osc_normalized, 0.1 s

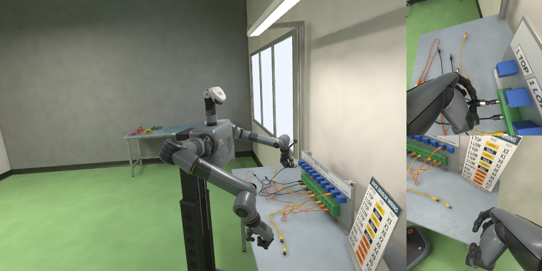R 425 -449 194, -38 17 -91, 89 34 -31, 12, tips 18 26 107, 26 66 109, 6 44 75, -13 40 67. L 428 490 171, 53 -24 -81, 59 -59 56, 0, tips 15 -34 107, 25 -56 109, 6 -45 63, -14 -43 57. Base. Camera 686 -1325 849, -46 86 -22, 89 45 -9

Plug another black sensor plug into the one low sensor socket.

[0.000, 0.000, 0.000, 0.000, 0.000, 0.000, 0.74, 0.000, 0.000, 0.000, 0.000, 0.000, 0.000, 0.000, 0.000, 0.000, 0.000, 0.000, 0.000, 0.034, 0.020, 0.001, 0.000, 0.000, 0.000, 1.00, 0.000, 0.000, 0.000, 0.000, 0.000, 0.000, 0.000, 0.000, 0.000, 0.000, 0.000, 0.000, 0.000, 0.000, 0.000]
